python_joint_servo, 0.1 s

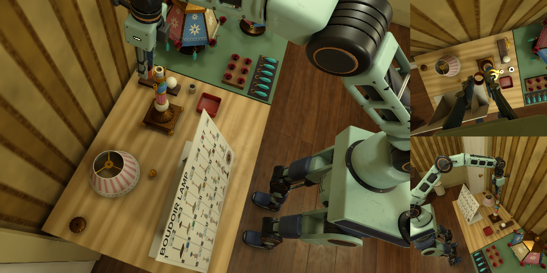R joints -7 49 -24 56 20 72 -14, 692 -47 349, 10 0 -99, 0 -100 0, 28. Torso joints 442. Base. Camera 457 373 929, 3 -43 -90, -95 -30 11
arm.servo_j([-0.125, 0.856, -0.425, 0.984, 0.349, 1.261, -0.238])
arm.gripper.move(0.028)
torso.move(0.442)
base.move(0.000, 0.000, 0.000)

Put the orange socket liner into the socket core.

arm.servo_j([-0.079, 0.822, -0.424, 1.021, 0.342, 1.263, -0.293])
arm.gripper.move(0.025)
